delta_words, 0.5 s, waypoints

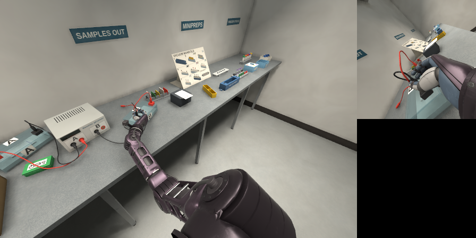R -230 429 561, -59 0 81, 81 -1 59, 14, tips 12 26 104, 20 53 105, 5 52 105, -8 34 55, -18 33 50. Base. Head -50 40. Camera 543, 0 65 76, 100 0 0

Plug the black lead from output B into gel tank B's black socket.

R left 1 down 1 away 1 close 10t500503500i500494500m500496501r500500500l500500500 B500500500
